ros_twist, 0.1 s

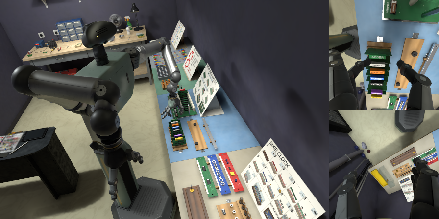R 429 -523 585, 0 0 -100, 0 100 0, 126, tips 0 -75 145, 23 74 147, 0 74 147, -23 74 147. L 274 353 136, 0 0 -100, 89 46 1, 60, tips 0 40 145, 23 -99 132, 0 -38 146, -23 -98 133. Base. Camera 789 -895 1188, -35 73 -59, 93 34 -13

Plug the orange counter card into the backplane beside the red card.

right_twist: {linear: {x: 0.000, y: 0.000, z: 0.000}, angular: {x: 0.00, y: 0.00, z: 0.00}}
right_gripper: {position: 0.126}
right_thumb: {thumb_x: 0.000, thumb_y: 0.000, thumb_z: 0.000}
right_index: {index_x: 0.000, index_y: 0.000, index_z: 0.000}
right_middle: {middle_x: 0.000, middle_y: 0.000, middle_z: 0.000}
right_ring: {ring_x: 0.000, ring_y: 0.000, ring_z: 0.000}
left_twist: {linear: {x: 0.034, y: -0.186, z: -0.015}, angular: {x: 0.00, y: 0.00, z: 0.00}}
left_gripper: {position: 0.060}
left_thumb: {thumb_x: 0.000, thumb_y: 0.000, thumb_z: 0.000}
left_index: {index_x: 0.000, index_y: 0.000, index_z: 0.000}
left_middle: {middle_x: 0.000, middle_y: 0.000, middle_z: 0.000}
left_ring: {ring_x: 0.000, ring_y: -0.018, ring_z: -0.019}
cmd_vel: {linear: {x: 0.000, y: 0.000}, angular: {z: 0.00}}
